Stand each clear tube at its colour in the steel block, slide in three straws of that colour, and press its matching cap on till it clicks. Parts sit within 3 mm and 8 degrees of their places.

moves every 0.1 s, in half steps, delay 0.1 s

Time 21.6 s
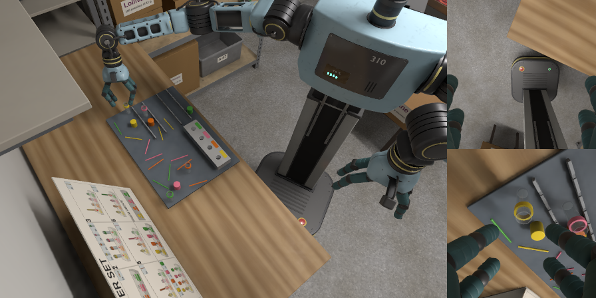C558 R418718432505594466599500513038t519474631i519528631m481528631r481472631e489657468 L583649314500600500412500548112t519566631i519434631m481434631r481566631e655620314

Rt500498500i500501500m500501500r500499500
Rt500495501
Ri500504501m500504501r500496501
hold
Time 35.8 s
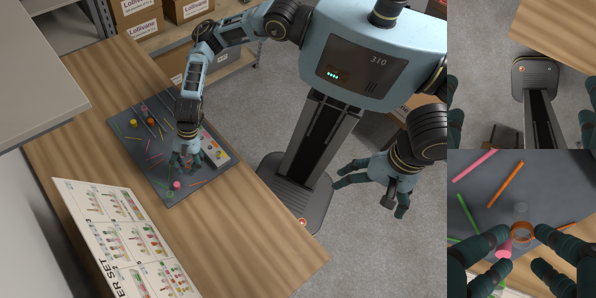C558 R478726369495594466599501487020t519483631i519519631m481516631r481484631e495672463 L583649314500600500412500548112t519566631i519434631m481434631r481566631e655620314

Ri500499500m500495500r500505500
Rm500494500r500506500
Rm500494500r500506500
Rm500494500r500506500
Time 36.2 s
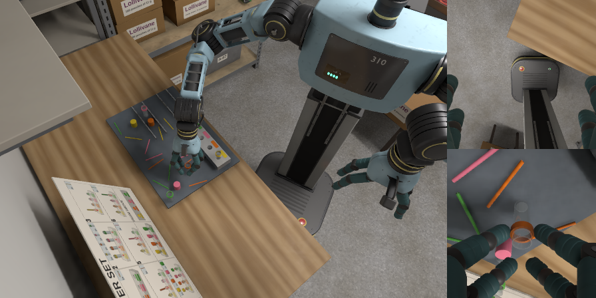C558 R478726369495594466599501487020t519483631i519519631m481510631r481490631e495672463 L583649314500600500412500548112t519566631i519434631m481434631r481566631e655620314

Rm500494500r500506500
Rt500504499i500494499m500496498r500505498
Rt500508497i500489496m500491495r500509495
Rt500511497i500485495m500487493r500513493
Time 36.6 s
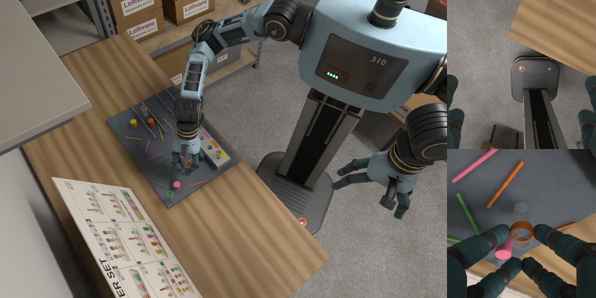C558 R478726369495594466599501487017t519484631i519517631m481507631r481494631e495672463 L583649314500600500412500548112t519566631i519434631m481434631r481566631e655620314

R502496502
R504492502498500498500t500509497r500511494
R504480504i500486495
R506464506
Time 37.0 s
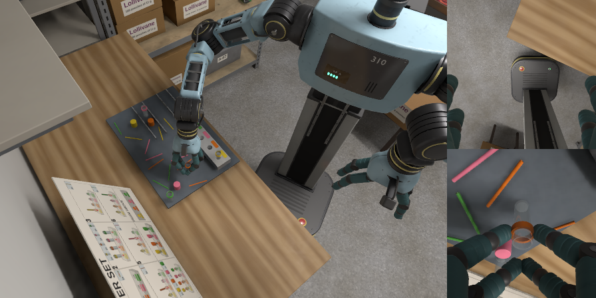C558 R479725369496594466599500487016t519485631i519517631m481506631r481494630e495672463 L583649314500600500412500548112t519566631i519434631m481434631r481566631e655620314

R518450522500512500500
R541444550502530500500
R565454581502550500500e537490570
R583470605502564500500e571510587
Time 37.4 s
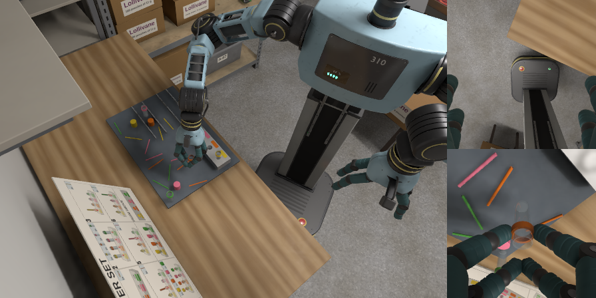C558 R484717375491594467596500473016t519485631i519517631m481506630r481494630e497668470 L583649314500600500412500548112t519566631i519434631m481434631r481566631e655620314

R579488603500564500500e585520581
R557500579500552500500
R533508548500534500500
R514512524
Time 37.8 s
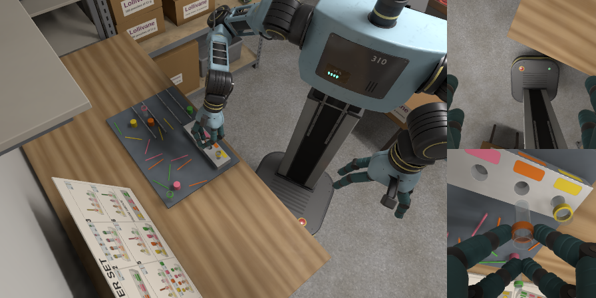C558 R494715389481594470584499446016t519485631i519517631m481506630r481494630e509671481 L583649315500600500412500548112t519566631i519434631m481434631r481566631e655620314

R506510510
hold
R504502502502500500500
hold
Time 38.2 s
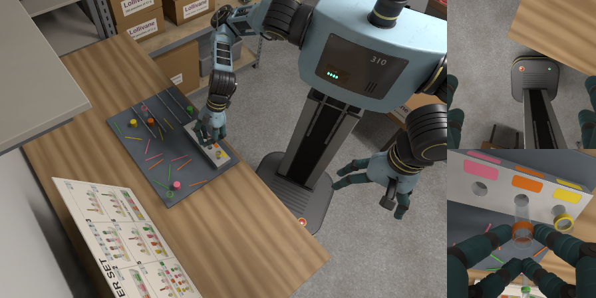C558 R494717390481594472582500443016t519485631i519517631m481506630r481494630e511672482 L583649314500600500412500548112t519566631i519434631m481434631r481566631e655620314

R502500502
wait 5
R500498502
hold
hold
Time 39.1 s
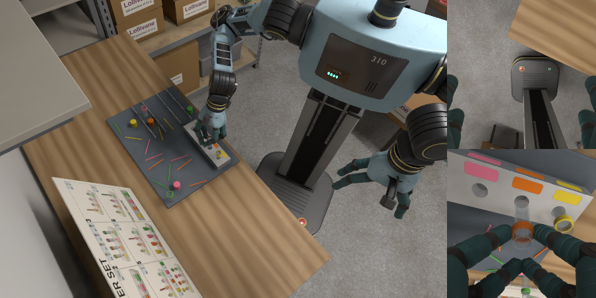C558 R494717391481594472582500443016t519485631i519517631m481506630r481494630e510672482 L583649314500600500412500548112t519566631i519434631m481434631r481566631e655620314

hold
R502500502
R502504502498500498500
R502508500
R500512500498500498500
R500512500498500498500
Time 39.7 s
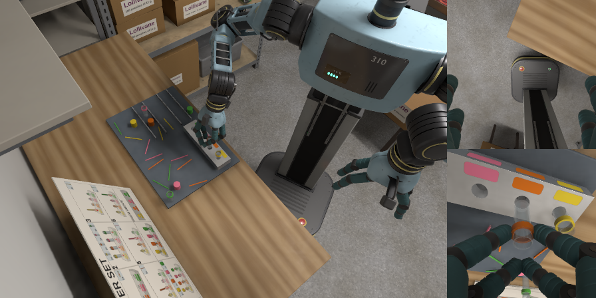C558 R494718391482594471582499443016t519485631i519517631m481506630r481494630e511672482 L583649314500600500412500548112t519566631i519434631m481434631r481566631e655620314

R502514502
R502512502
R502512502
R502512502
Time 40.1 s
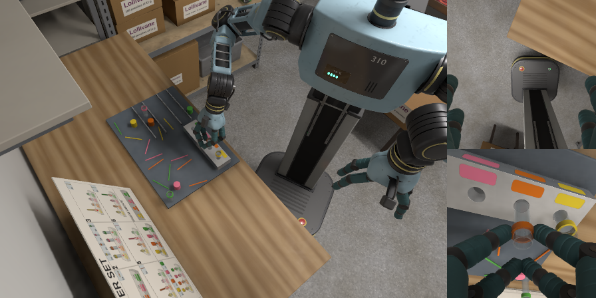C558 R494720390482594471582498443016t519485631i519517631m481506630r481494630e512672483 L583649314500600500412500548112t519566631i519434631m481434631r481566631e655620314

R502514502
R502514502
R502514502
R502514500
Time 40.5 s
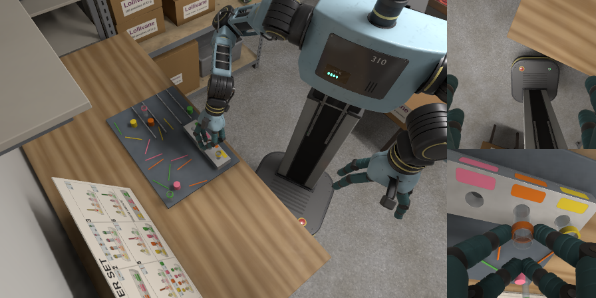C558 R494723391482594471582498443016t519485631i519517631m481506630r481494630e512673483 L583649314500600500412500548112t519566631i519434631m481434631r481566631e655620314

R502510500
hold
hold
R502500502t500507498i500487495m500490495r500510495
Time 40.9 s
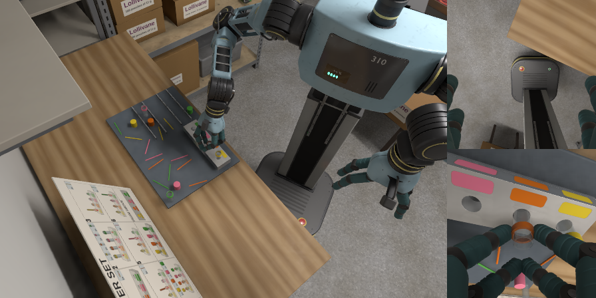C558 R494724390482594471582498443015t519485631i519517631m481506630r481494630e513673483 L583649314500600500412500548112t519566631i519434631m481434631r481566631e655620314

Rt500503499i500494498m500495498r500505498
Rt500499500i500501500m500501500r500499500
Rt500497500i500503500m500503500r500497500
Rt500496500i500505500m500505500r500496500
Rt500489500i500510500m500516500r500485500
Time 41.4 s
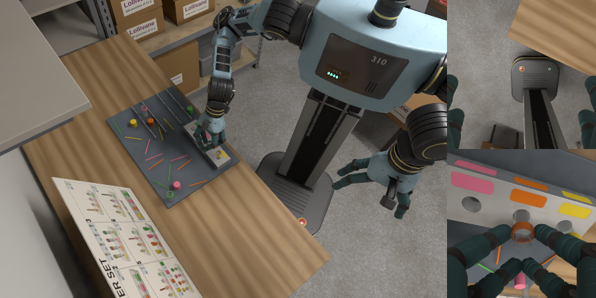C558 R494725390482594471582498443020t519483631i519519631m481508631r481492631e513673483 L583649314500600500412500548112t519566631i519434631m481434631r481566631e655620314

Rt500492500i500508500r500485500
Rt500496500i500502500
Rm500506500r500493500
Rm500503500
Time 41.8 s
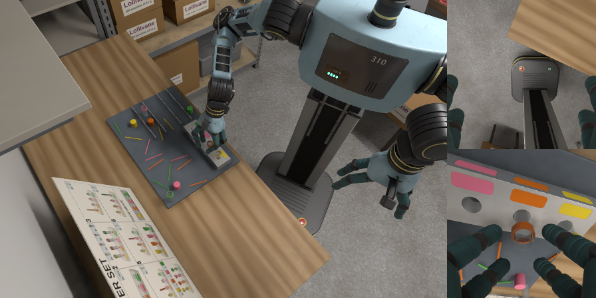C558 R494725390482594471582498443035t519475631i519526631m481522631r481478631e513673483 L583649314500600500412500548112t519566631i519434631m481434631r481566631e655620314

hold
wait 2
R502496502
R502494502
R502486502
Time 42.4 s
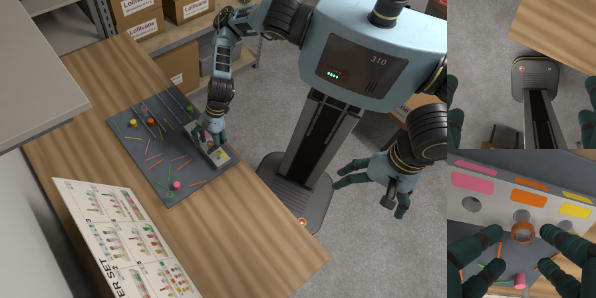C558 R494724391482594471582498443032t519476631i519524631m481524631r481476631e513673483 L583649314500600500412500548112t519566631i519434631m481434631r481566631e655620314

R502480500
R502472500
R502468500
R502472502e490492498
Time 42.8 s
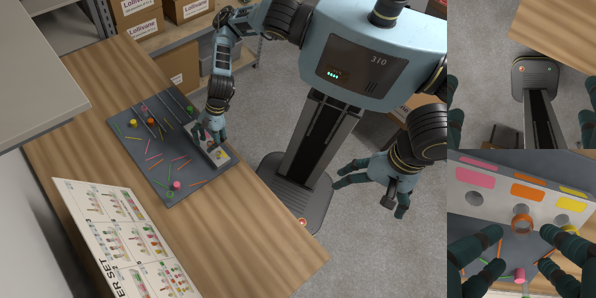C558 R494720390482594471582498443032t519476631i519524631m481524631r481476631e512673483 L583649314500600500412500548112t519566631i519434631m481434631r481566631e655620314

R502478502
R502486502
hold
hold
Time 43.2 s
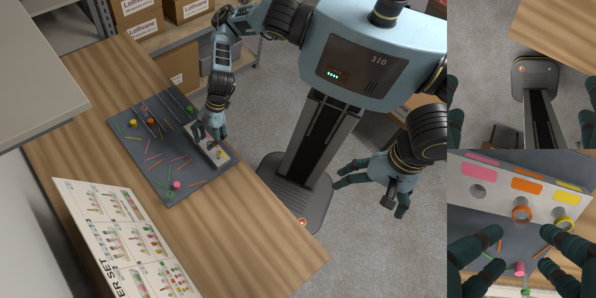C558 R494718391482594471582498443032t519476631i519524631m481524631r481476631e511672483 L583649314500600500412500548112t519566631i519434631m481434631r481566631e655620314

hold
R502492502t500498500i500502500m500503500r500497500
R500484502
R490478508500504500500t500498500
R474476518500508500500
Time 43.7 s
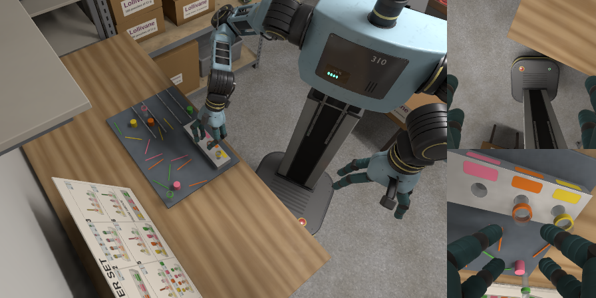C558 R494716391482594471582498443035t519474631i519526631m481526631r481474631e511672483 L583649314500600500412500548112t519566631i519434631m481434631r481566631e655620314

R438476541502520500500
R401476565502530500500
R375482581502536500500
R361488592502538500500e518498514
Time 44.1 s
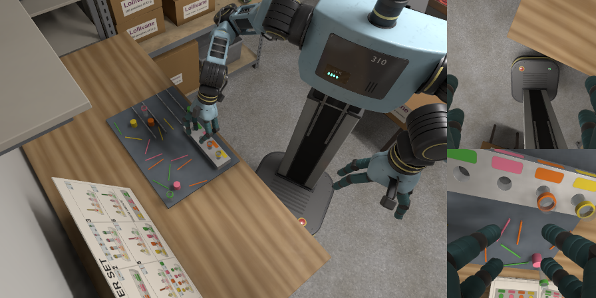C558 R483712398480594473575497434036t519474631i519526631m481527631r481474631e515672485 L583649314500600500412500548112t519566631i519434631m481434631r481566631e655620314

R357494594504538502500e506496508
R357498596504538504500e494494502
R357502596502538504500e488496496
R359508596502538504500e480496490
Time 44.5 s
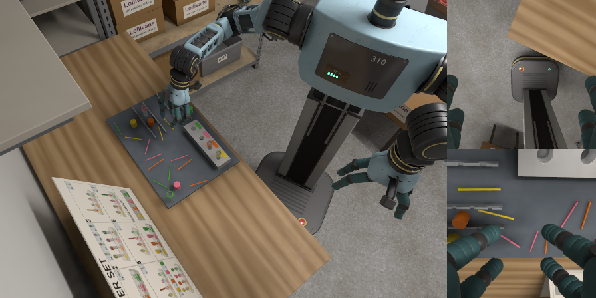C558 R459712413475595479559498420036t519474631i519526631m481527631r481473631e516671486 L583649314500600500412500548112t519566631i519434631m481434631r481566631e655620314

R365514590500536504500e474494486
R379520581500534506500
R411524561502526506500
R444522541
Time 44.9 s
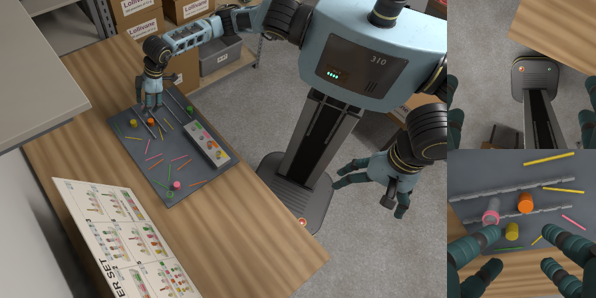C558 R437714427471594484542498409036t519474631i519526631m481527631r481473631e512671484 L583649314500600500412500548112t519566631i519434631m481434631r481566631e655620314

R474520520
R492516508
hold
hold
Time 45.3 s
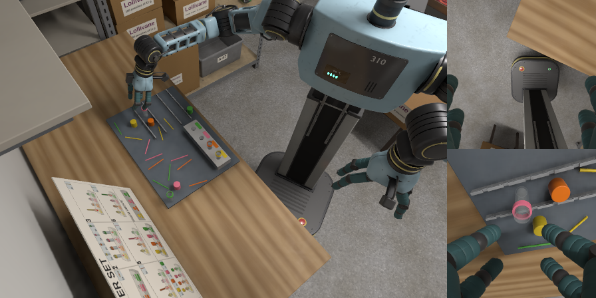C558 R431718431469594487538500408036t519474631i519526631m481527631r481473631e511671483 L583649314500600500412500548112t519566631i519434631m481434631r481566631e655620314

hold
hold
R502514500
R502526500
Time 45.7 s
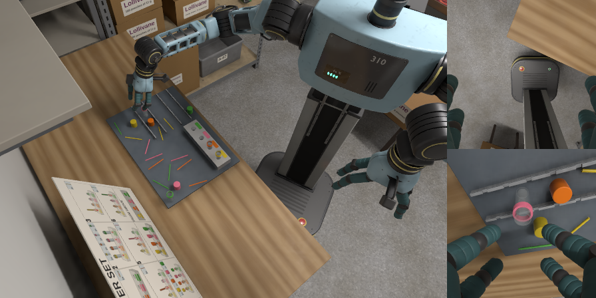C558 R431719431468594487538500408036t519474631i519526631m481527631r481473631e511671483 L583649314500600500412500548112t519566631i519434631m481434631r481566631e655620314

R502534500
R504532500
R504524500
R504516500
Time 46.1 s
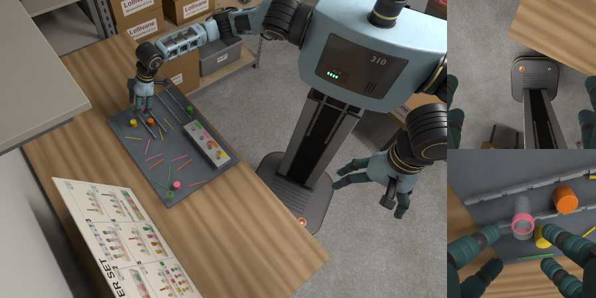C558 R431725431468594487538500408036t519474631i519526631m481527631r481473631e511672482 L583649314500600500412500548112t519566631i519434631m481434631r481566631e655620314

R502508500
hold
hold
hold
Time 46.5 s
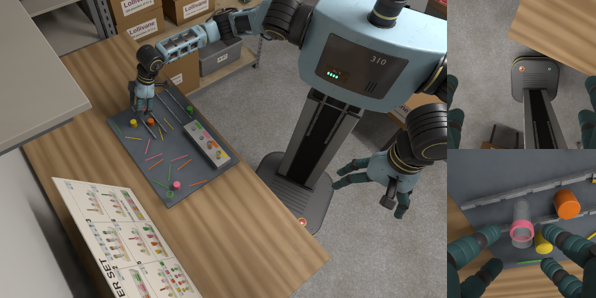C558 R431726431468594487538500408036t519474631i519526631m481527631r481474631e511673482 L583649314500600500412500548112t519566631i519434631m481434631r481566631e655620314

Rt500505500i500494500m500495500r500504500
hold
R504498502t500505500m500495500r500504500
Rt500505500i500494500m500495500r500504500
Rt500505500i500494500m500495500r500504500
Rt500505500m500495500r500504500
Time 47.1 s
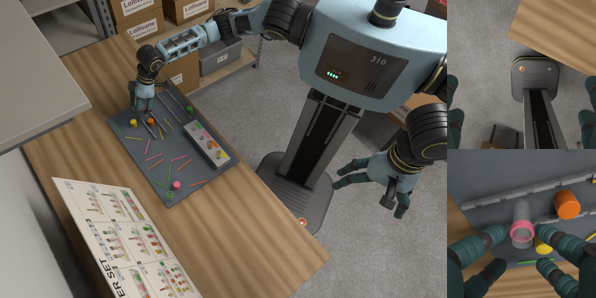C558 R431726431468594487538500408023t519480631i519519631m481521631r481478631e512673482 L583649314500600500412500548112t519566631i519434631m481434631r481566631e655620314

Rt500505500i500494500m500495500r500504500
Rt500500499i500499500m500495500r500504500
Rt500499500m500495500r500504500
Rm500495500r500504500
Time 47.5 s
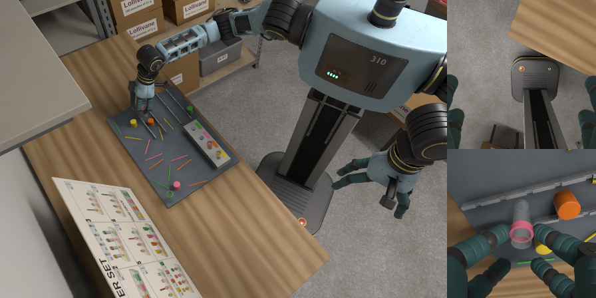C558 R432726431468594487538500408018t519483631i519517632m481515631r481483631e512673482 L583649314500600500412500548112t519566631i519434631m481434631r481566631e655620314

Rm500495500r500504500
Rm500495500r500504500
Rm500495500r500499500
Rm500495500
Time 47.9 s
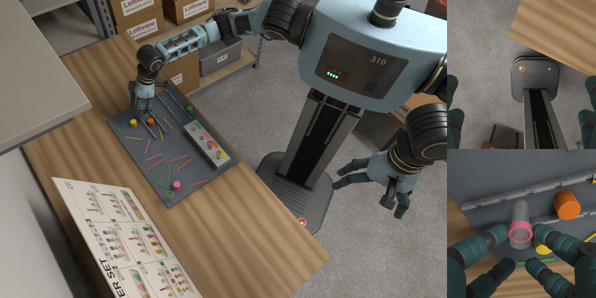C558 R431726431468594487538500408019t519481631i519517632m481510631r481487631e512673482 L583649314500600500412500548112t519566631i519434631m481434631r481566631e655620314

Rm500495500
Rt500504499i500494498m500497499r500504499
Rt500507498i500489496m500494496r500510497
Rt500510496i500485494m500490494r500515495
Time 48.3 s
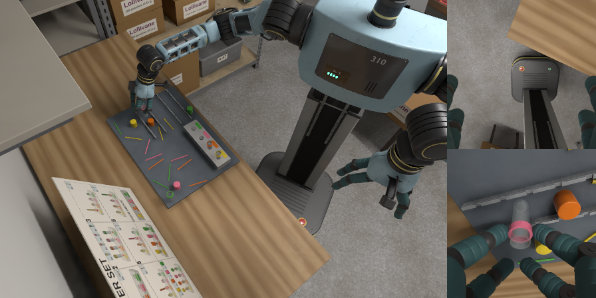C558 R431726431468594487538500408018t519482631i519516631m481505631r481486630e512673482 L583649314500600500412500548112t519566631i519434631m481434631r481566631e655620314

hold
Rt500509497i500486495
hold
R502492502
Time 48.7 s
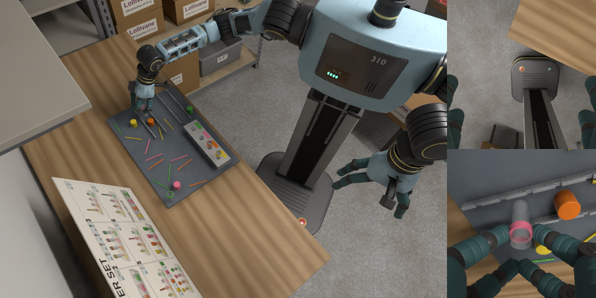C558 R431726431468594487538500408016t519484631i519516631m481503629r481491629e512673482 L583649314500600500412500548112t519566631i519434631m481434631r481566631e655620314

R502486502500502500500
R504470500
R514456494
R546444477500508500500
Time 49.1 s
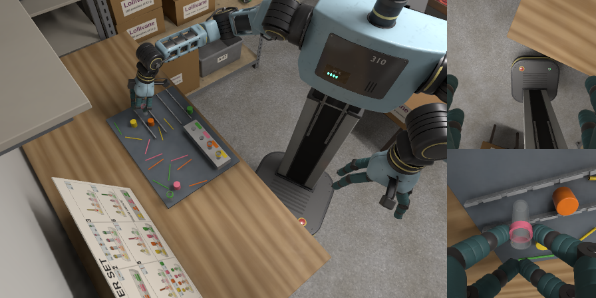C558 R432722431468594487537500407016t519484631i519516631m481503629r481491629e512672483 L583649314500600500412500548112t519566631i519434631m481434631r481566631e655620314

R586442459500516500500
R623450439500524498500
R649462424500528498500e526514506
R663476418500530498500e518516498
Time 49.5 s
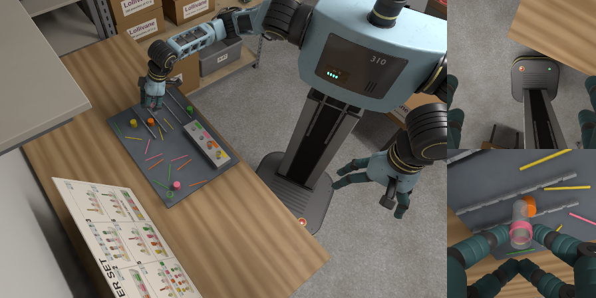C558 R449714422467594491527500404016t519484631i519516631m481503629r481491629e516674484 L583649314500600500412500548112t519566631i519434631m481434631r481566631e655620314

R667488416500532498500e506520488
R663502418498532498500e496526474
R651510426498530500500
R615516445498522500500
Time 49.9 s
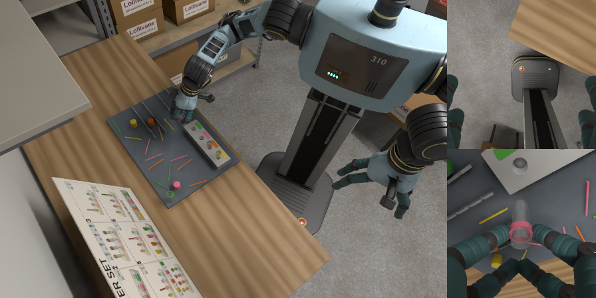C558 R475713408465594497509501400016t519484631i519516631m481503629r481491629e516677481 L583649314500600500412500548112t519566631i519434631m481434631r481566631e655620314

R578518463498516498500
R542518482
R520516492
hold
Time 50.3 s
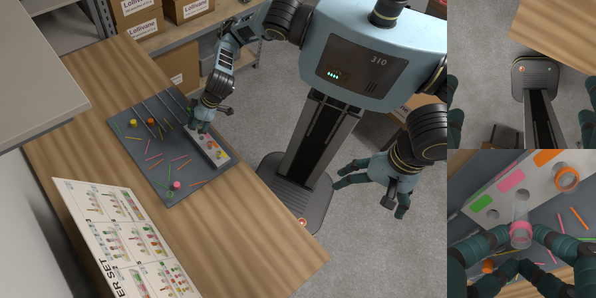C558 R485716404465594499502500400016t519484631i519516631m481503629r481491629e516680478 L583649314500600500412500548112t519566631i519434631m481434631r481566631e655620314

hold
R502500502
hold
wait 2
R502504502
